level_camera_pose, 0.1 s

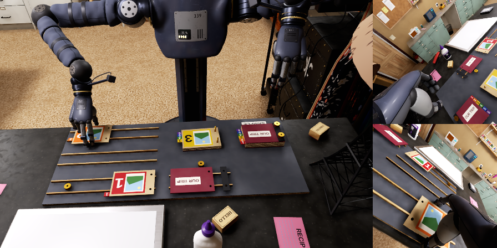R -359 706 736, 0 100 -2, 3 -2 -100, 96, tips 15 -9 124, 24 102 126, 7 103 125, -10 40 66, -21 39 60. L 231 443 657, 0 100 0, 23 0 97, 26, tips 15 -26 124, 24 -67 125, 7 -67 125, -10 -41 66, -21 -39 60. Base. Camera 1491, -2 68 74, 100 4 0
R410676434500600498503498400096t500500500i500500500m500500500r500500500l500500500 L558611414500600500523500597026t500500500i500500500m500500500r500500500l500500500 B500500500

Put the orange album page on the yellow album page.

R410677434500600498503498400096t499499500
